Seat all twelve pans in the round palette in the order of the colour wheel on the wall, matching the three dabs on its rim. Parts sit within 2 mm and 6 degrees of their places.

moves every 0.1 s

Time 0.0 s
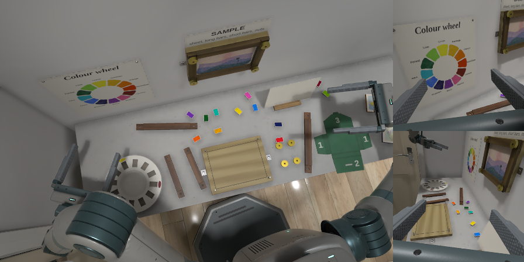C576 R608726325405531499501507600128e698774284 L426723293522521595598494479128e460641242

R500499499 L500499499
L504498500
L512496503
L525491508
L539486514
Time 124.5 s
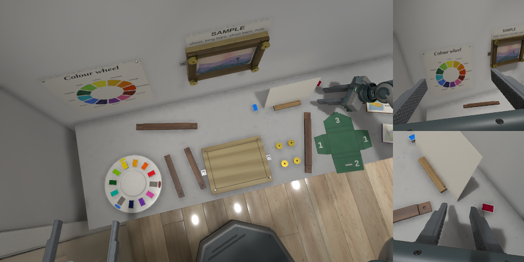C576 R631788363453585526550501587045e692699272 L437684243502521598600495499128e485603193

R510512556501505499500
R499507547501505499500
R493505533501505499500
R492503520
hold
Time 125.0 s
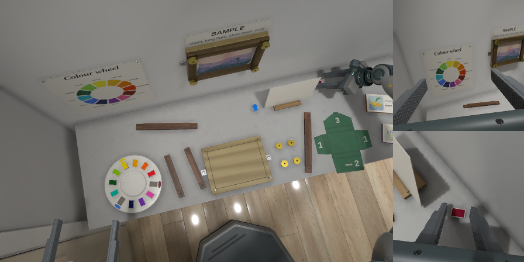C576 R633792380456585529555500583045e681703283 L437685243502521598600494499128e485603192

hold
R499499500500501500500
hold
hold
hold
hold
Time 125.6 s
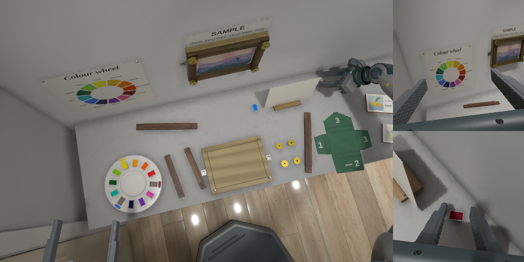C576 R632793382456585530556500583045e680704284 L437684243502521598600495499128e485603192

hold
R498498498
R498498497
hold
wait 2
R500504499
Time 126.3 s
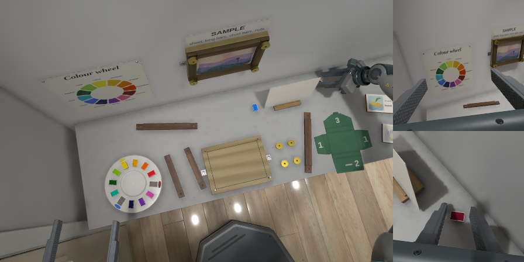C576 R632793381456585530556500583045e681703284 L437684243502521598600495499128e485603192

R500509499
R499513499
R499512499
R499509499
R500506498
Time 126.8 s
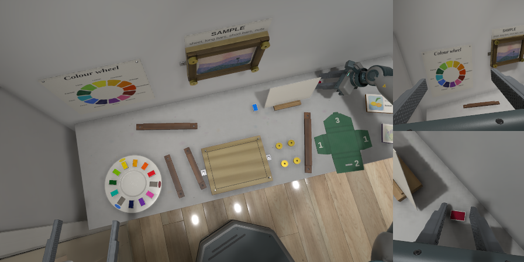C576 R631797381456585530556500583045e679705285 L437684243502521598600495499128e485603192

hold
hold
hold
R500499499500500500480
hold
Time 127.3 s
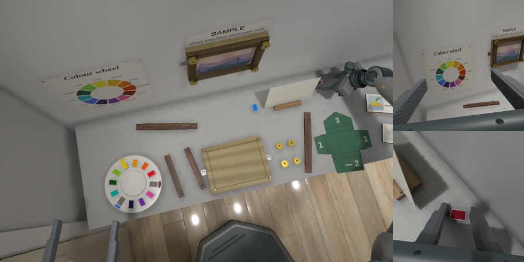C576 R632798381456585530556500583032e679706285 L437684243502521598600495499128e485603192

hold
R499498499
R499497499
R499490498501500500495
R500481496
R503473488
R505469477
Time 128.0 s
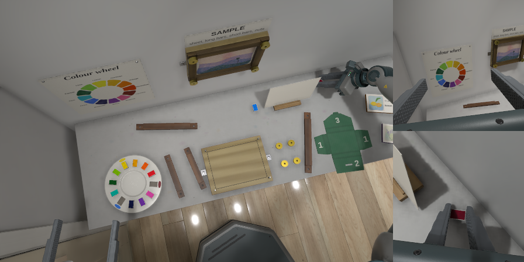C576 R632794380456585530557500582029e681704283 L437684243502521598600495499128e485603192

R504472462500501500500
R499477448499503500500
R485484441499507500500
R471489440499510501500
R456491443500512501500
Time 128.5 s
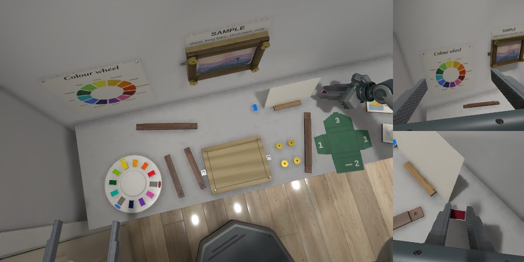C576 R630786363459585533562499579029e694697270 L437684243502521598600495499128e485603192

R448492447500513501500
R443492451500514501500
R441492454500514501500
R439492456500514501500
R438493457500514501500
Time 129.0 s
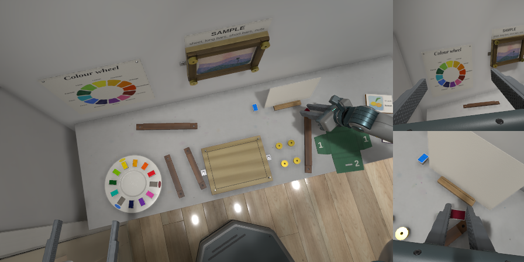C576 R608784343465585540575500566029e695697269 L437684243502521598600495499128e485603193

R437494459500514501500e474510532
R437495461501514501500
R436496463501513501500
R435497463500512500500
R434497464500511500500
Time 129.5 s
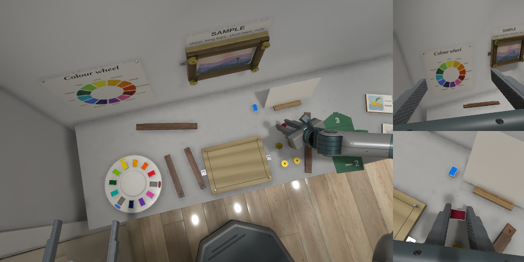C576 R583783328472585546585500552029e682702283 L437684243502521598600495499128e485603193

R434498464500511500500e431522549
R434499465500511500500e423523547
R433500466500511500500e415523544
R433500466500510500500e409524538
R432501467500510500500e405523532
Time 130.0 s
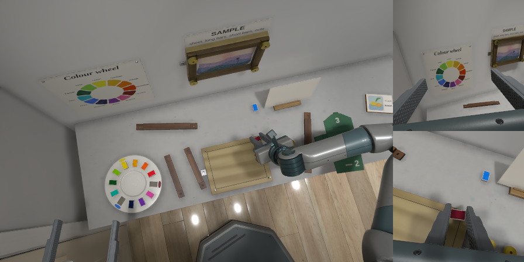C576 R557783315479585549592500539029e652711301 L437684243502521598600495499128e485603193

R433501467501510500500e403524524
R432501467501510500500e402523517
R432502468501509500500e402522509
R431502468500509500500e404520502
R432503469500509501500e405510497
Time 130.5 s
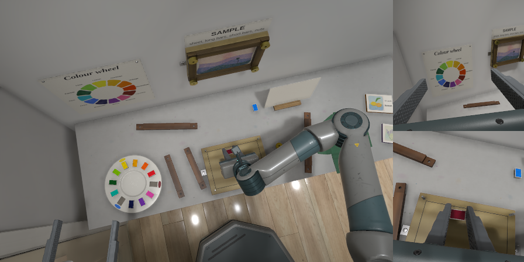C576 R530784303486585551596500526029e614720308 L437685243502521598600494499128e485603193

R432503469500509501500e405498493
R432503469501508501500e406488489
R432503469500508500500e407480484
R432503470500508500500e411481478
R432503470500508500500e417488472
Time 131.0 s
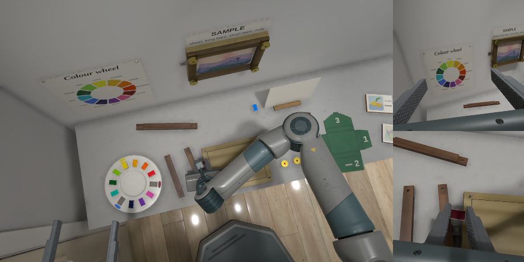C576 R503786292493585553599500514029e577716304 L437684243502521598600494499128e485603192

R432504470500508501500e423498466
R432504471500508501500
R433505471500508501500
R434505472500508501500
R439506474500507501500
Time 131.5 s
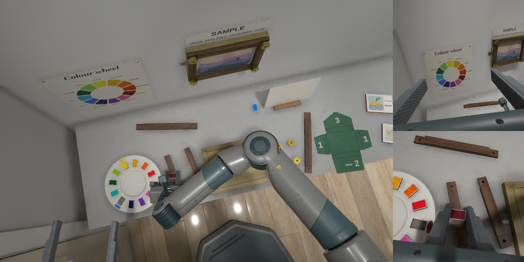C576 R476789281499585553600499503029e548717289 L437685243502521598600494499128e485603192

R447506477500506501500
R459506482500504501500
R472506488
R484504494500501501500
hold
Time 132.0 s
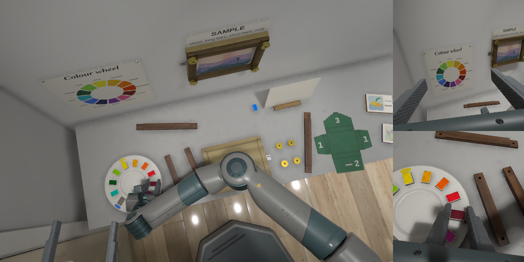C576 R460791274502585553600499497029e533719275 L436685243502521598600494499128e485603192

R498500499
hold
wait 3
R502499500
R503499501
hold
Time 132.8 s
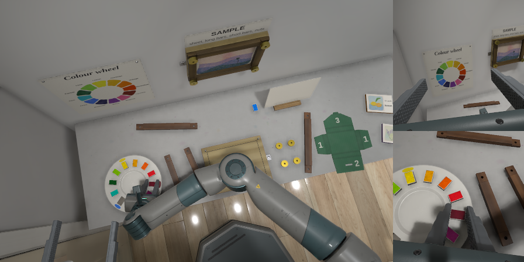C576 R459792274502585553600500496029e533720275 L437685243502521598600494499128e485603192

hold
R502499500
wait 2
R502502500
R502505500500499500500
R501507500
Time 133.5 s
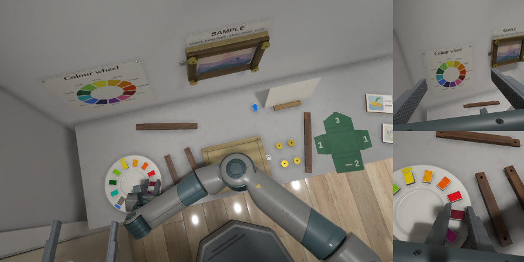C576 R460792274502585553600500497029e533720275 L437685243502521598600494499128e485603192

R501507500
R501506499
R501505499
hold
hold
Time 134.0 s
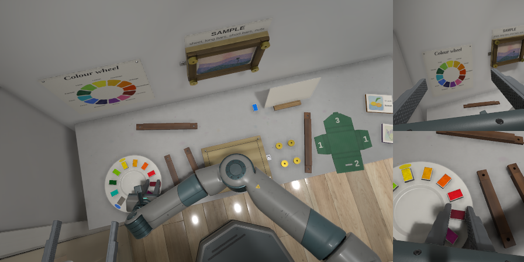C576 R459795274502585553600500497029e533721274 L437685243502521598600494499128e485603192

hold
R502499500500500500510
R502499500500500500507
hold
hold
R502498500
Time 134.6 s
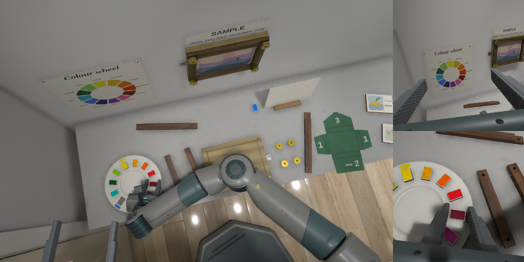C576 R460795274502585553600500497036e534722274 L437685243502521598600494499128e485603192

R502491500
R505483503500502501500
R516476511500507501500
R529473521500512500509e514479521
R543476531500515500500e522469530
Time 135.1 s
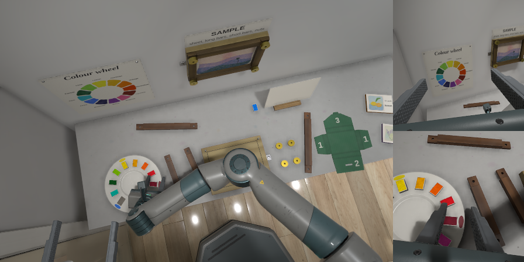C576 R465788278505585553599500490045e536718278 L437685243502521598600494499128e485603192

R552481538500517500500e528468534
R558487542499518500500e534468536
R560491544499519500500e537476534
R561493544499519500500e542484533
R561495544499520500500e543491530
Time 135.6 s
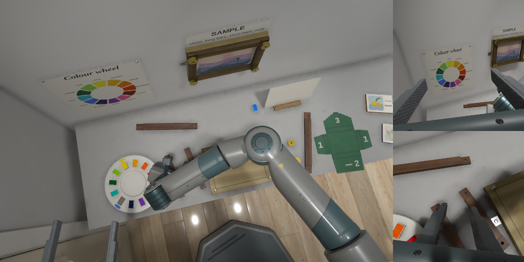C576 R487784294517585550594501466045e549707292 L437685243502521598600494499128e485603192

R561496544500519500500e546497528
R561496544500519500500e548500526
R561497544500519500500e549500524
R562498544499519499500e550499522
R561499544499519500500
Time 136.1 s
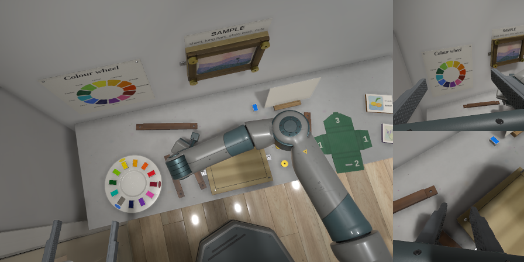C576 R510783312529586543582500443045e569706303 L437685243502521598600494499128e485603192

R561499543500519500500
R560499543500519500500
R560500543500519500500
R560500543500519500500
R560501543500519500500
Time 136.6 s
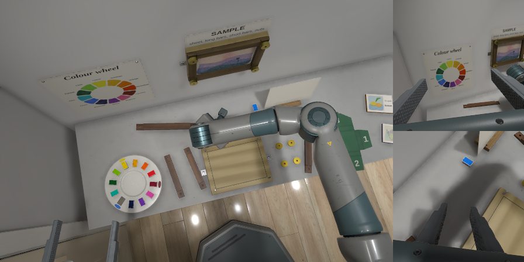C576 R534783329539586533565500424045e589705309 L437684243502521598600494499128e485603192

R560502543500519500500
R560503543500519500500e537498505
R559505543500519500500
R558507541500519500500
R551511536500518500500
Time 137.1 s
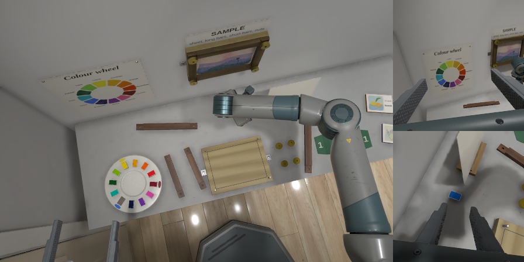C576 R557786347546586521543500410045e604705311 L437684243502521598600494499128e485603192

R542516529500518500500
R528519519501516500500
R516519510501513500500
R507513503501508500500
hold
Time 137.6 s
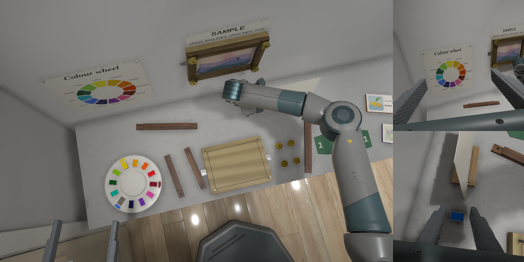C576 R566793353549586513525500403045e607709310 L437684243502521598600494499128e485603192

hold
hold
R500499499
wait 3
R499498499
R499498498
hold
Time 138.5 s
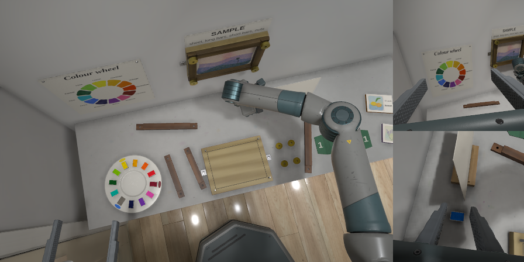C576 R566793353549586513525500403045e607710310 L437684243502521598600494499128e485603192

hold
hold
R500504499
R500509499
R500513499
R500512499
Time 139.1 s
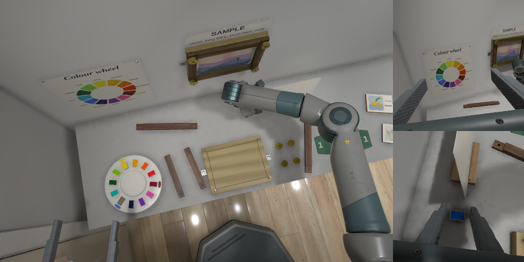C576 R566796353549586512525500403045e606711310 L437684243502521598600494499128e485603192

R500509499
R500507499
hold
hold
hold
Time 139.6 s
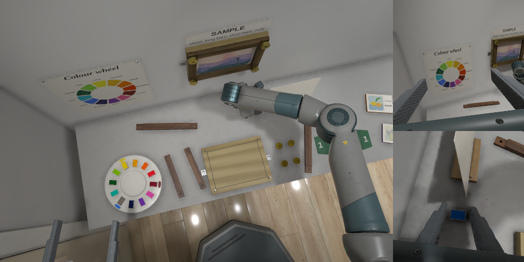C576 R566798353549586512525500403045e606713310 L437684243502521598600494499128e485603192

R500499499500500500480
hold
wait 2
R500497498
R499491498500499501495
R498482497500497501500
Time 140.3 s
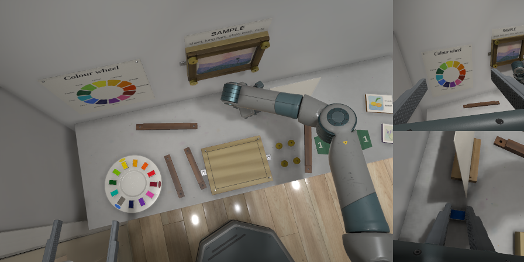C576 R566798353549586512525500403029e606713310 L437684243502521598600494499128e485603192

R489473492500491500500
R479467484500485500500
R465469475500480499500
R455475468500477500500
R448482463500475500500
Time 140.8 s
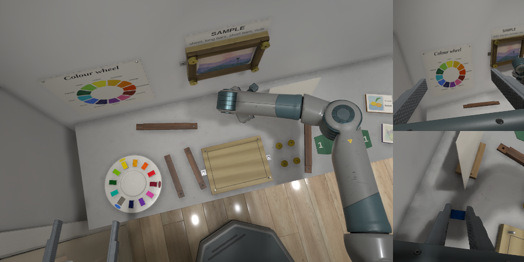C576 R557788347545586522543500410029e605707310 L437684243502521598600495499128e485603192

R445487461500474500500e469491499
R443491460500474500500
R443493460500474500500
R443493459500475500500
R443495459500475500500
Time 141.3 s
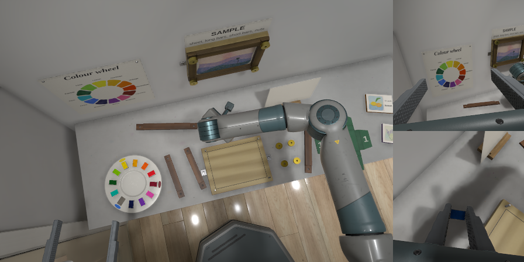C576 R534784332535586537572500431029e593704310 L437684243502521598600494499128e486604192

R442496459500475500500
R442497459500474500500
R442497459499474500500
R442497459500474500500e458497487
R442497459500474500500e459495486
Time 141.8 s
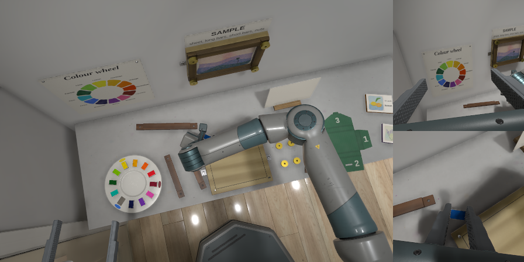C576 R511783316521586546591500459029e577704306 L437684243502521598600494499128e486604192

R442498458500474500500
R442498458500474501500
R442499458499474501500
R442499459500474501500
R443499459500474500500
